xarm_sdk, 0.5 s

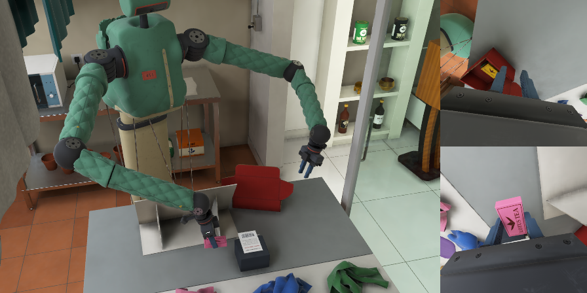R 837 -125 876, 12 23 -97, -89 45 0, 44. L 766 414 944, -8 -28 -96, 100 -5 -6, 30. Base. Camera 1891 -748 2138, -71 44 -55, 54 84 -2
right.set_servo_cartesian([836.5, -124.5, 876.2, -179.9, 14.9, -116.7])
right.set_gripper_position(339)
left.set_servo_cartesian([766.1, 414.4, 943.6, -176.2, 16.7, 88.1])
left.set_gripper_position(235)
base.move(0.0, 0.0, 0.0)

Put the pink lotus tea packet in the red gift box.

right.set_servo_cartesian([840.0, -125.0, 910.8, -180.0, 14.8, -116.7])
right.set_gripper_position(318)
left.set_servo_cartesian([766.7, 414.3, 943.6, -176.2, 16.7, 88.1])
base.move(0.0, -0.1, 0.0)
